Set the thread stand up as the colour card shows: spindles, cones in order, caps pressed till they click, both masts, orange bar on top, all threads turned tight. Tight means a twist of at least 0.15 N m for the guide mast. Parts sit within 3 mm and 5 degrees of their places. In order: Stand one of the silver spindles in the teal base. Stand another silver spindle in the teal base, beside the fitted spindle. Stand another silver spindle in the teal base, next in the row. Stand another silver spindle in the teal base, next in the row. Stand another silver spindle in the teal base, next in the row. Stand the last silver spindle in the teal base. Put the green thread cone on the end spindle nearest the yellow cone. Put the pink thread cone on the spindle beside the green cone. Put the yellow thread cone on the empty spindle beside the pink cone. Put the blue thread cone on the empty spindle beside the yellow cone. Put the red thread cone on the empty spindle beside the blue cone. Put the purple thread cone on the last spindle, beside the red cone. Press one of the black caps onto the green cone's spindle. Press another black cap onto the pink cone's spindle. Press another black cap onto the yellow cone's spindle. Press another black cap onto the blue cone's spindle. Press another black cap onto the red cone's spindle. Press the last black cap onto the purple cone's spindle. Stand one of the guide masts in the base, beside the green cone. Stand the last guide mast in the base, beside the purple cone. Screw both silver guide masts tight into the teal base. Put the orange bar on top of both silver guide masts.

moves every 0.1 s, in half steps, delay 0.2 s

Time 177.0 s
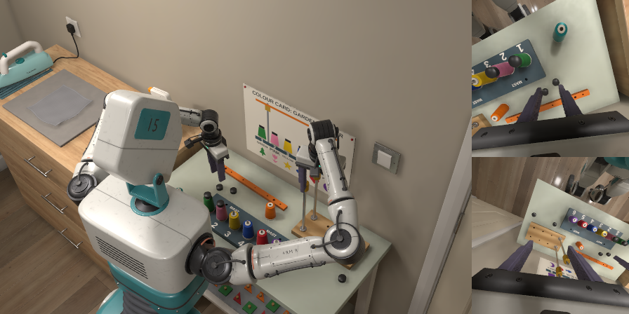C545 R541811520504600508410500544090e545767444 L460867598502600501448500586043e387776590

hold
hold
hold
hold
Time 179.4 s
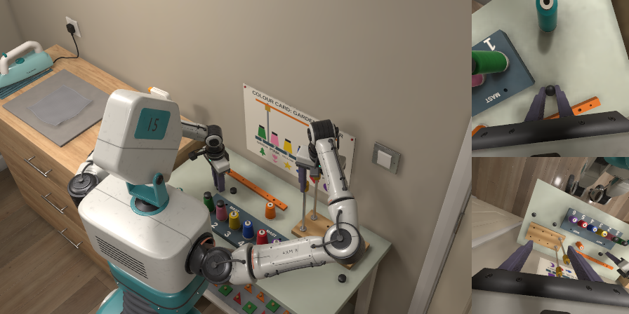C545 R541811520503600508410500544090e545767444 L460889602500600501453499588025e393789591

L506432479
L512424460e500452494
L518428440e506450490
L521440427e513460488
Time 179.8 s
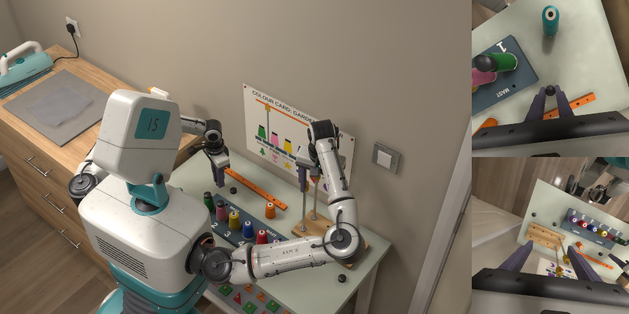C545 R541811520503600508410500544090e545767444 L460879599500600501453499588025e391784591

L524450419e521466487
L527458414e528468483
L527462412e532470481
L525466411e534474479
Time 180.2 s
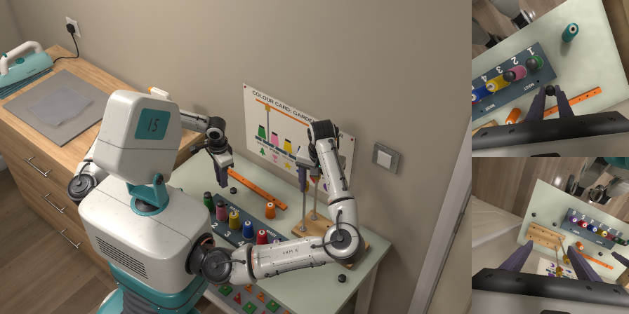C545 R541810520503600508410500544090e545767444 L465865584500600501453499588025e394774588

L526468409e538476476
L527478414498500499500e540482475
L525494417e542490476
L519510437e538500481
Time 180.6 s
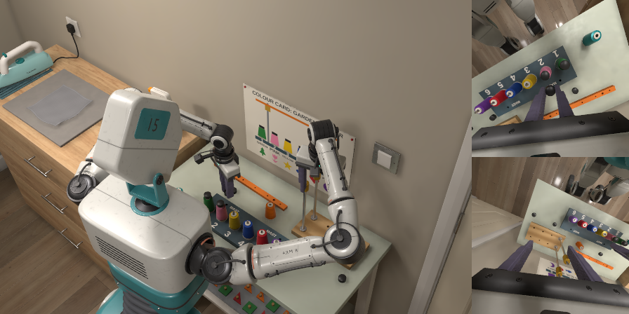C545 R541811520503600508410500544090e545767444 L471857564500600501453499588025e402768583

L511524463e526508489
L503524486
L501512498
hold
